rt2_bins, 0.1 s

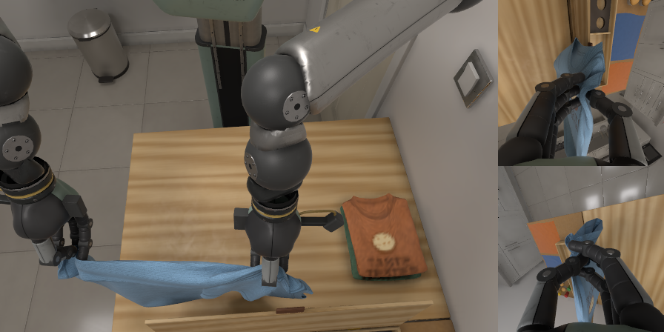R 703 -97 373, 34 2 -94, -93 -9 -34, 0, tips 0 2 140, 23 -9 141, 0 16 150, -23 -7 141. L 674 224 360, 34 3 -94, 94 8 34, 4, tips 0 13 145, 23 -3 146, 0 -8 148, -23 -4 146. Base. Camera 791 221 925, -46 -9 -88, -16 99 -2

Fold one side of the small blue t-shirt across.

0 128 128 128 128 128 128 255 128 128 128 128 128 128 128 128 128 128 128 128 128 128 128 128 128 128 255 128 128 128 128 128 128 128 128 128 128 128 128 128 128 128
